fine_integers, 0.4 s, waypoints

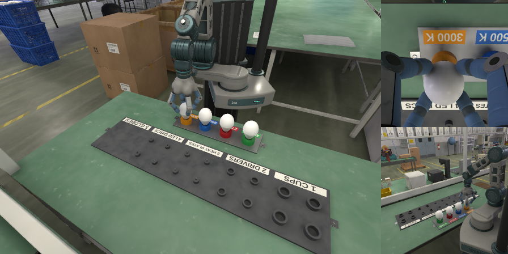R 226 -256 79, 1 -1 -100, 97 22 1, 53, tips 0 -36 156, 35 0 156, 0 36 157, -37 0 157. Base. Camera 926 -264 575, -75 3 -66, 7 100 -3
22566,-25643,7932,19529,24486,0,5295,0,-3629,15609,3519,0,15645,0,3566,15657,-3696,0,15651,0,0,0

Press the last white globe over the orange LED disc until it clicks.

22408,-25632,7069,19579,24554,45,3898,0,-2172,15201,1324,0,14835,-100,1323,14816,-1683,0,14963,2,1,2
